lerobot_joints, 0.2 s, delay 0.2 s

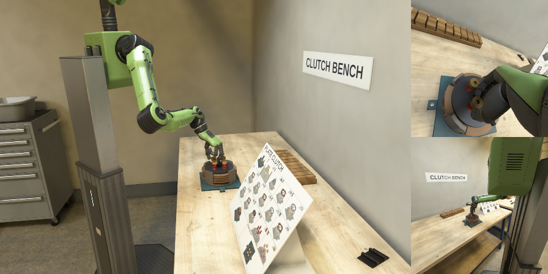R joints -31 38 120 -85 94, 271 -387 112, -1 8 -100, 29 -95 -8, 27, tips 15 26 124, 23 67 125, 7 68 125, -10 41 66. Torso joints 931. Base. Camera -658 -1280 646, 67 67 -32, 70 -71 -5
{"j1.pos": -30.7, "j2.pos": 38.2, "j3.pos": 119.9, "j4.pos": -84.9, "j5.pos": 94.4, "grip.pos": 28, "thumb_x.pos": 14.5, "thumb_y.pos": 25.5, "thumb_z.pos": 124.5, "index_x.pos": 23.3, "index_y.pos": 67.3, "index_z.pos": 125.2, "middle_x.pos": 6.5, "middle_y.pos": 67.8, "middle_z.pos": 125.2, "ring_x.pos": -10.3, "ring_y.pos": 40.6, "ring_z.pos": 65.7, "t1.pos": 931.3, "forward.pos": 0.0, "left.pos": 0.0, "turn_left.pos": 0.0}

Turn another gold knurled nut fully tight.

{"j1.pos": -30.5, "j2.pos": 38.0, "j3.pos": 119.7, "j4.pos": -84.8, "j5.pos": 94.3, "grip.pos": 6, "thumb_x.pos": 14.5, "thumb_y.pos": 31.5, "thumb_z.pos": 124.5, "index_x.pos": 23.3, "index_y.pos": 63.1, "index_z.pos": 125.2, "middle_x.pos": 6.5, "middle_y.pos": 62.8, "middle_z.pos": 125.1, "ring_x.pos": -10.3, "ring_y.pos": 40.5, "ring_z.pos": 65.1, "t1.pos": 931.2, "forward.pos": -0.1, "left.pos": 0.0, "turn_left.pos": 0.0}
